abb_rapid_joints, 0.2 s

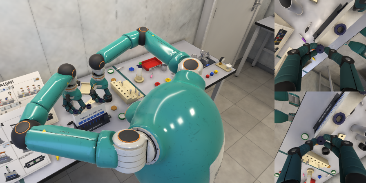R joints 101 43 -78 107 96 -85 65, 401 -35 171, 0 0 -100, 94 34 0, 16, tips 0 -17 146, 12 16 147, -12 17 147. L joints 88 47 -64 102 -91 96 -87, 450 97 171, 0 1 -100, -94 -34 -1, 18, tips 0 19 146, 12 -16 147, -12 -15 147. Torso joints 474. Base. Camera -146 509 924, 38 -63 -67, -84 -55 4
T_ROB_R: MoveAbsJ [100.6,43.1,-77.6,107.3,95.6,-85.2,65.4], vmax, fine, tool0;
T_ROB_R: g_MoveTo 16.3;
T_ROB_R: Set_thumb [0.0,-16.8,146.3];
T_ROB_R: Set_index [11.5,16.2,147.0];
T_ROB_R: Set_middle [-11.5,16.9,146.9];
T_ROB_L: MoveAbsJ [88.3,47.3,-63.8,101.9,-91.2,96.2,-87.3], vmax, fine, tool0;
T_ROB_L: g_MoveTo 17.6;
T_ROB_L: Set_thumb [0.0,19.3,145.8];
T_ROB_L: Set_index [11.5,-16.0,146.7];
T_ROB_L: Set_middle [-11.5,-14.8,146.9];
Set_torso [474.4];
Set_base [0.0,0.0,0.0];

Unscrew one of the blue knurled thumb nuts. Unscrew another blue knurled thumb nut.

T_ROB_R: MoveAbsJ [99.6,43.1,-76.3,107.2,94.9,-86.2,41.3], vmax, fine, tool0;
T_ROB_R: g_MoveTo 0.0;
T_ROB_R: Set_thumb [0.0,0.2,138.3];
T_ROB_R: Set_index [11.5,3.2,142.0];
T_ROB_R: Set_middle [-11.5,4.9,141.9];
T_ROB_L: MoveAbsJ [88.2,47.0,-63.6,101.6,-91.1,96.5,-63.5], vmax, fine, tool0;
T_ROB_L: g_MoveTo 0.7;
T_ROB_L: Set_thumb [0.0,8.3,142.8];
T_ROB_L: Set_index [11.5,-8.0,144.7];
T_ROB_L: Set_middle [-11.5,-9.8,145.0];
Set_base [0.0,0.1,0.0];
